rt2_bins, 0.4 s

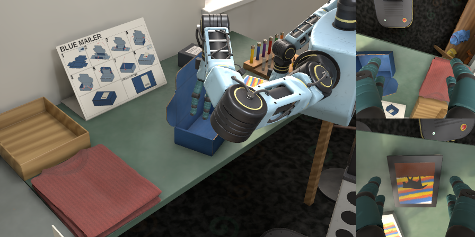R 293 -302 836, 0 0 -100, 17 99 0, 112, tips 19 -66 131, 19 65 131, -19 66 131, -19 -66 131. L 319 257 1131, 0 0 -100, 1 100 0, 112, tips 19 66 131, 19 -66 131, -19 -66 131, -19 66 131. Base. Camera -128 1197 1807, 41 -70 -58, -86 -51 0

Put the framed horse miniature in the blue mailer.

0 128 128 120 128 128 128 0 128 128 128 128 128 128 128 128 128 128 128 128 128 128 128 128 128 128 0 128 128 128 128 128 128 128 128 128 128 128 128 128 128 128
